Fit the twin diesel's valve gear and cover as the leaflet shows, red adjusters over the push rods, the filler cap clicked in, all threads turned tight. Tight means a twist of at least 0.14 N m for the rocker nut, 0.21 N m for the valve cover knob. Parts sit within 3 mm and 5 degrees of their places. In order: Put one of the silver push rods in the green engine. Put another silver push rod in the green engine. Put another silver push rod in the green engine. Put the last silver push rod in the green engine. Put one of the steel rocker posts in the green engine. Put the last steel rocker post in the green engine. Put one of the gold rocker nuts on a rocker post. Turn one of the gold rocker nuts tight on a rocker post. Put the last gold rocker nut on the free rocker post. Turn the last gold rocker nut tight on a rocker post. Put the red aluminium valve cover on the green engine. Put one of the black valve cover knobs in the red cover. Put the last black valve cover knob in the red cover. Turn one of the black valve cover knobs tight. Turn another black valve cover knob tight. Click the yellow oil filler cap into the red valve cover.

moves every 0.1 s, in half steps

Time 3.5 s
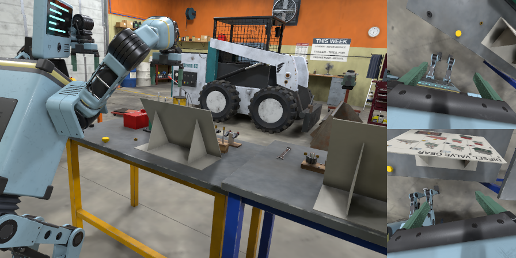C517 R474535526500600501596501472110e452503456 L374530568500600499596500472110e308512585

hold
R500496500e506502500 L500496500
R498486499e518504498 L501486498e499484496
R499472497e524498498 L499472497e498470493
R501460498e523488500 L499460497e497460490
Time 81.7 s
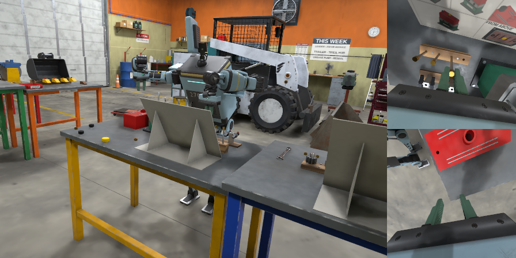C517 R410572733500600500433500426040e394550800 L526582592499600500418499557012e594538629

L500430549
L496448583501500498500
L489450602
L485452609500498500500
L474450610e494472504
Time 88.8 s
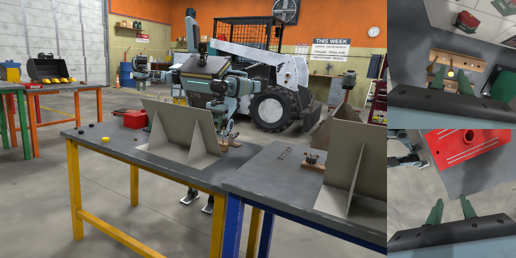C517 R410572733500600500433500426040e394550800 L537594585500600500417500555022e599542630

L502500501
hold
hold
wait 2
L500494500
L500464500
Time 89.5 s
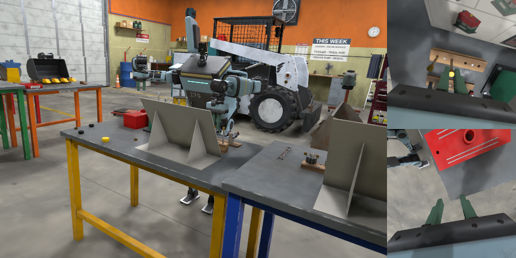C517 R410572733500600500433500426040e394550800 L537593585500600500417500555012e600542630

L498432499
L499414504
L498418516
L499434546e514472507
L500452578e532478511
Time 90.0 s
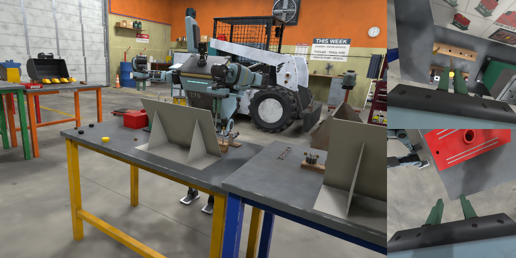C517 R410572733500600500433500426040e394550800 L536573592500600499417500555012e600535631

L494460602e532484511
L486462612e522484510
L475462614e506480506
L463458612e489474502
L449456603e467470497
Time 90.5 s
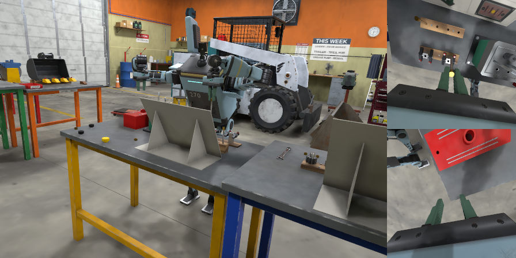C517 R410572733500600500433500426040e394550800 L530563621500600499417501555012e605529633

L438456597e447466494
L424458588e430460494
L413464579e412460497
L400478567e403466500
L391490557e392474504
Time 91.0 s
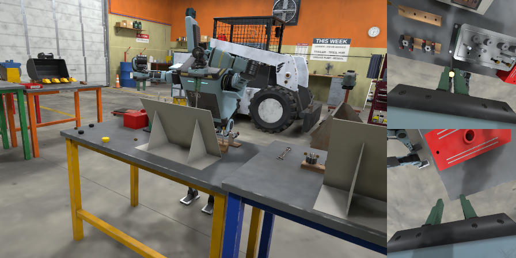C517 R410572733500600500433500426040e394550800 L508554642501600500417501555012e584519632

L387496545e388478511
L388500535
L403500523
L427500515
L460500505
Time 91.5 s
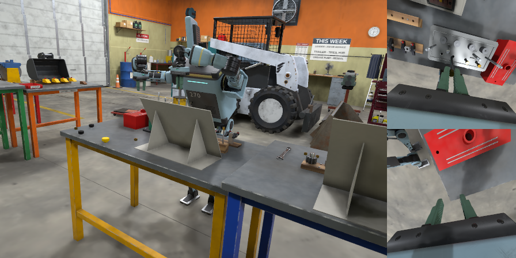C517 R410572733500600500433500426040e394550800 L483553650501600500417501556012e557516636

hold
L501500498
hold
L500502500
L504510506499502502500
